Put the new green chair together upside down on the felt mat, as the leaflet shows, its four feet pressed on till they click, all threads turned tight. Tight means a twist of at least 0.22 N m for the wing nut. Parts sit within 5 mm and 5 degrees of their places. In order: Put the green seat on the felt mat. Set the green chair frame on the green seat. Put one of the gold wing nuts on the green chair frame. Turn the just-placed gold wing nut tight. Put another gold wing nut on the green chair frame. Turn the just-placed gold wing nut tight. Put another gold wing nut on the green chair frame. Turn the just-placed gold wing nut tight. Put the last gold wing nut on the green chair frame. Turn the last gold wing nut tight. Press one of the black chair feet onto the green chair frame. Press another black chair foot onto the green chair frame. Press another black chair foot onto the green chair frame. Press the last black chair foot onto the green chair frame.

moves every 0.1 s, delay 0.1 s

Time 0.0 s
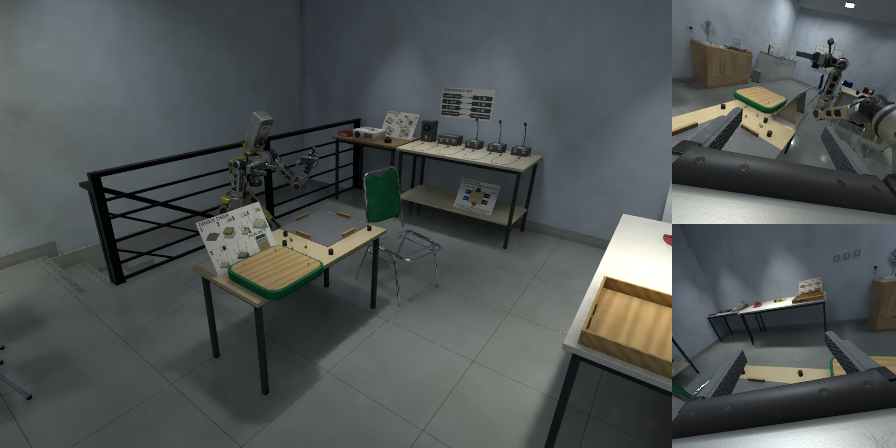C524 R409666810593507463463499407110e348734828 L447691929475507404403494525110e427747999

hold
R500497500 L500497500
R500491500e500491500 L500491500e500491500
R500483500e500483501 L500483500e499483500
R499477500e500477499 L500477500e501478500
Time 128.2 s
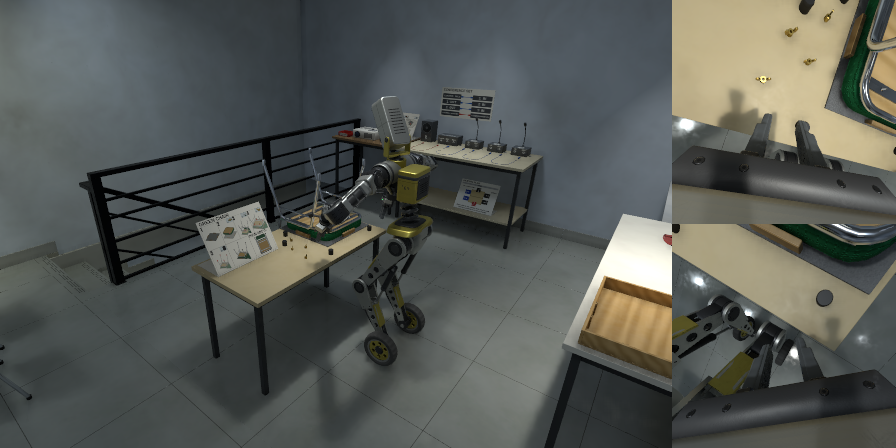C524 R571751840476595483488515598033e647676877 L479748757476590537556482581034e504676669

R486510487510482496500 L503518510498510514500e529539505
R493506492506489498500 L502511505499506509500e538537504
R497503497 L501506499498502504500e527522502
R499501499500499500500 Le509508501
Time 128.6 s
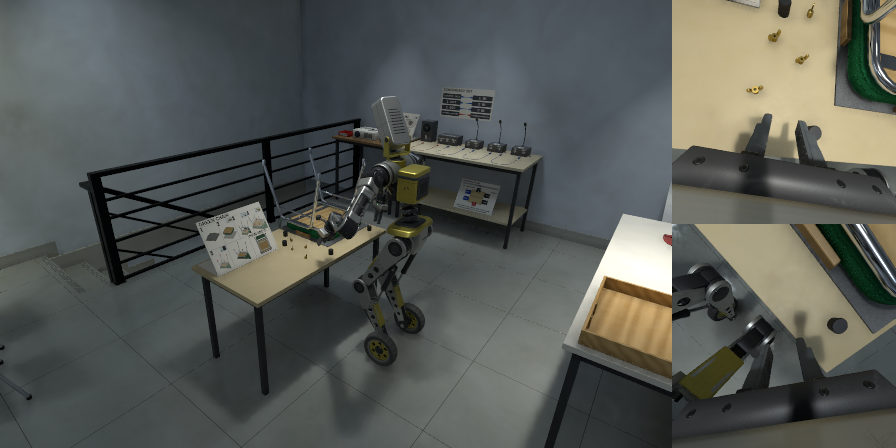C524 R564756834484598493461500592033e634693874 L480757761463585538570499571034e518695672

hold
hold
R498505501499500497500
R496508502498499495500
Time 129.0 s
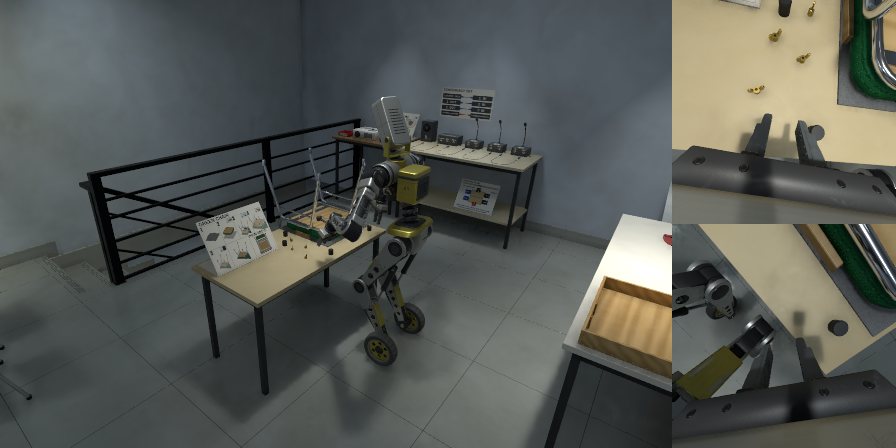C524 R564756834484598493461500592033e634694875 L480757761463585537570500571034e519696672

R499502501500500499500
R503493499502501503500
R504493498501500503500
hold
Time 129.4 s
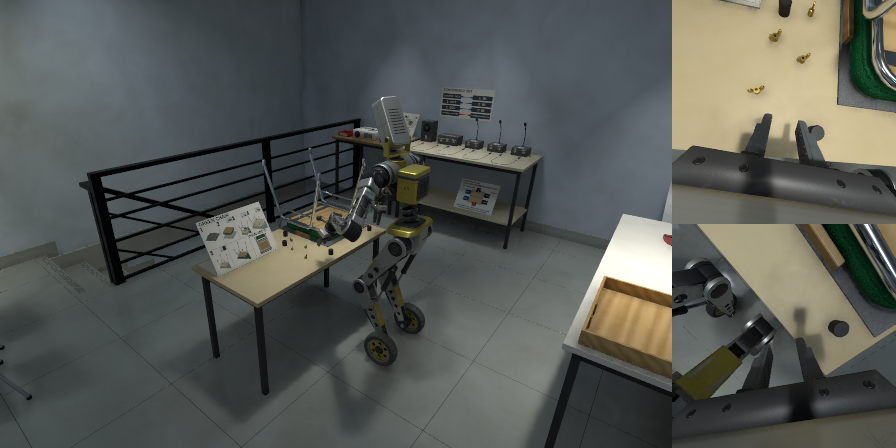C524 R564756834486599493461501592033e633694874 L480757761463585537570500571034e518696672

hold
hold
Re505507492
Re510515484
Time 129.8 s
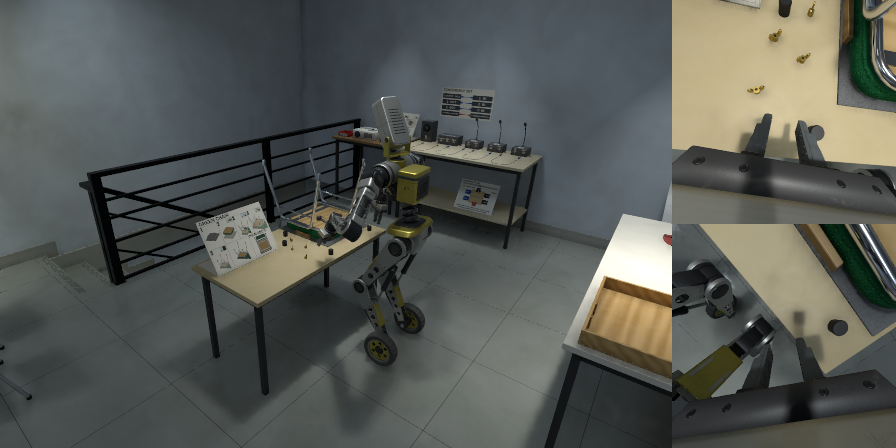C524 R564756834484599493460500592033e634694875 L480757761463585537570500571034e518696672

Re512518480
Re511519477
Re511519475
Re510519473
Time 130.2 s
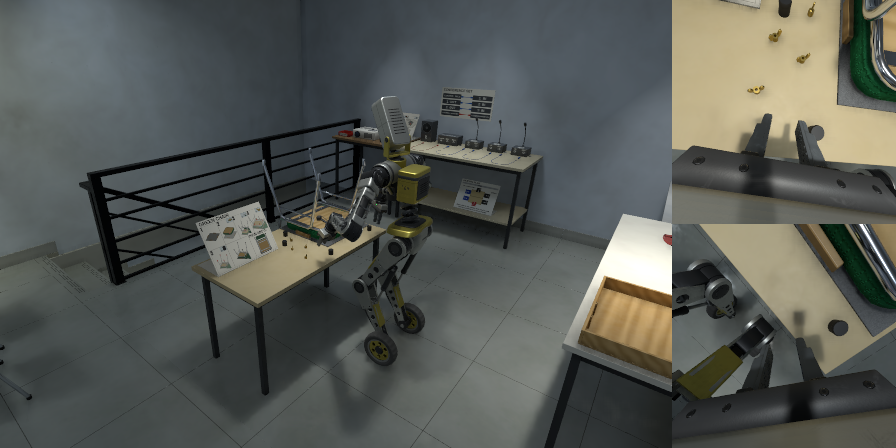C524 R564756834485599493460501592033e639701866 L480757761463585537570500571034e518696672

Re508520470
Re507520467
Re505520465
Re503519463
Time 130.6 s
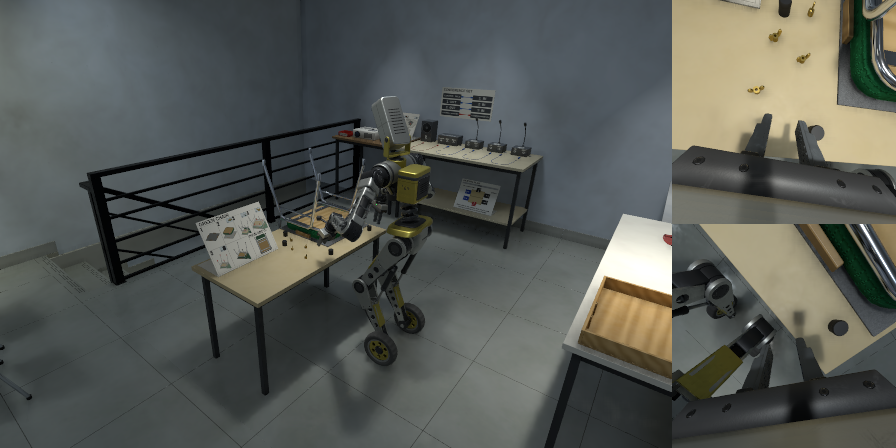C524 R564756834484598493460501592033e643712849 L480757761463585537570500571034e518696672

Re501516464
hold
Re500503492
hold
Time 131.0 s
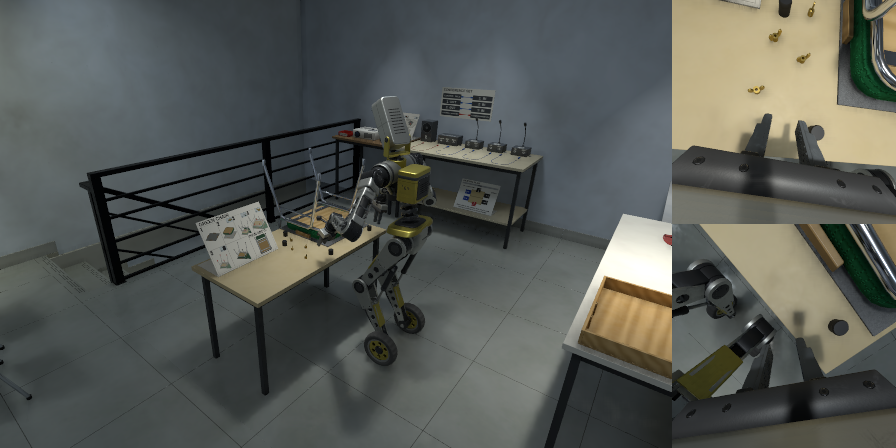C524 R564756834484599493460500592033e644716840 L480757761463585537570500571034e518696672

hold
hold
B500500502
B500500506
B500500512
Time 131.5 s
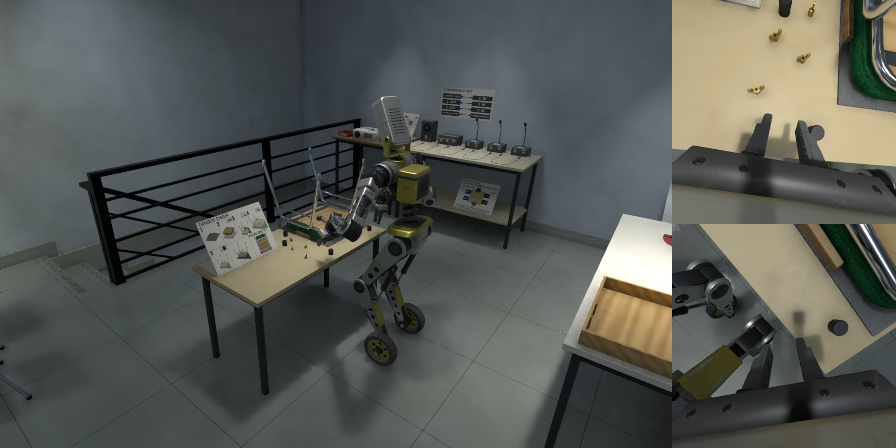C524 R564756834484599493460500592033e643716839 L480757761462585537570500571034e519696672

B500500518
B500500524
B500500529
B500500534
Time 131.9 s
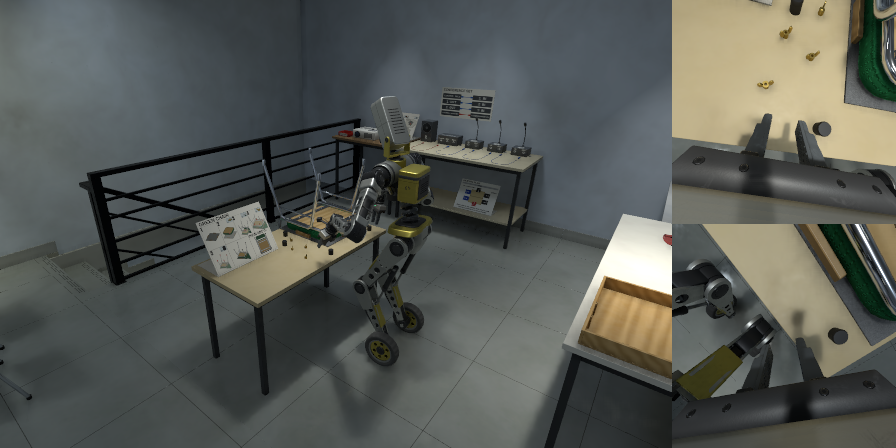C524 R560756832485599492455500589033e639716842 L481757755461585535566500575034e524696668

B500500539
L500500499 B500500544
B500500549
R499500499 B500500554
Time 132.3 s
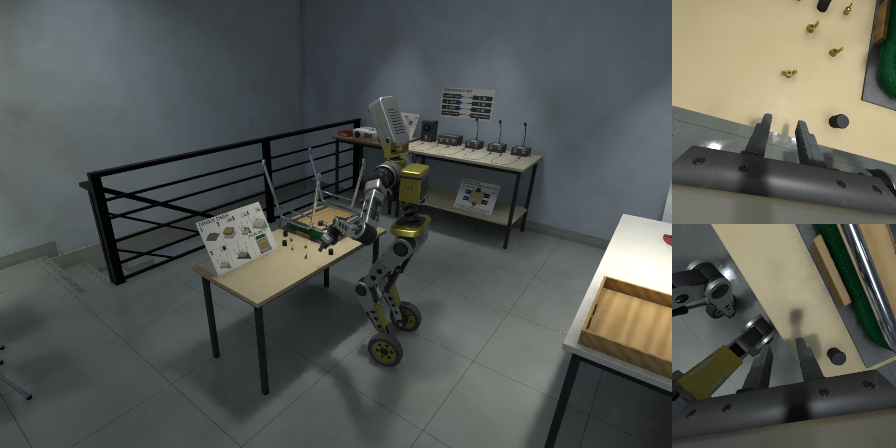C524 R553756829486599490445500583033e630716848 L483757742457585530557500582034e536695661

B500500558
B500500562
B500500565
B500500569
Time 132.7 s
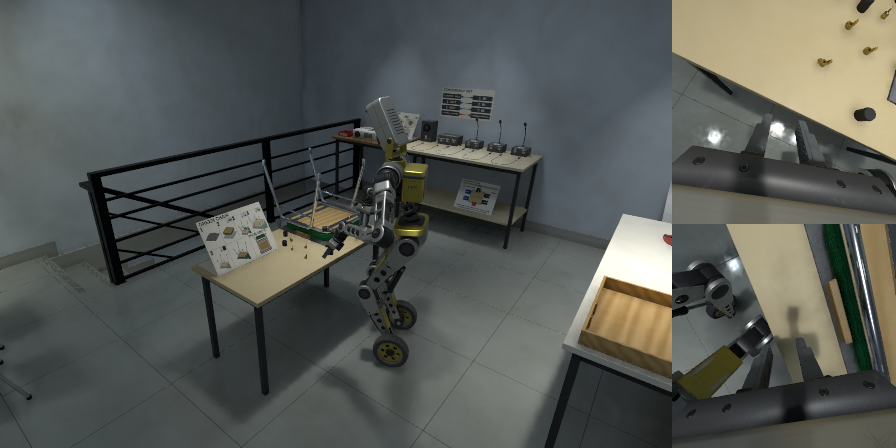C524 R541756821488599488431500572033e614716854 L488757724452585522541500591034e555695654

B500500572
B500500575
B500500577
B500500579
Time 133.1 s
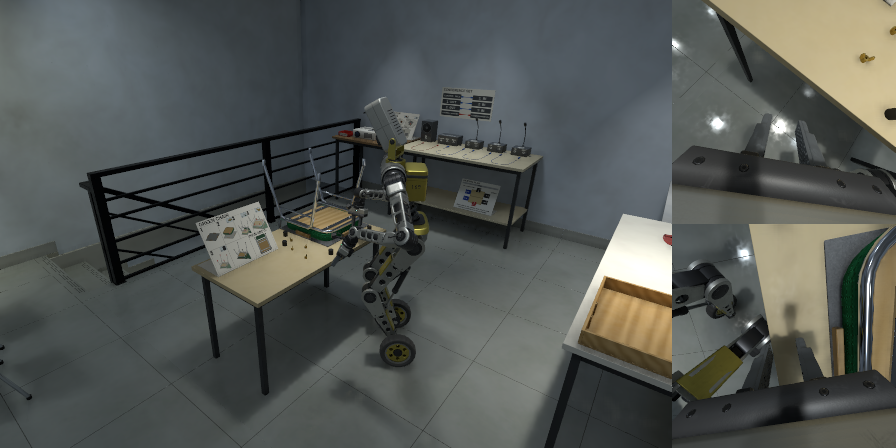C524 R530756809491599486417500555033e593716857 L500757703448585511520500598034e580695649

B500500581
B500500582
B500500583
B500500583
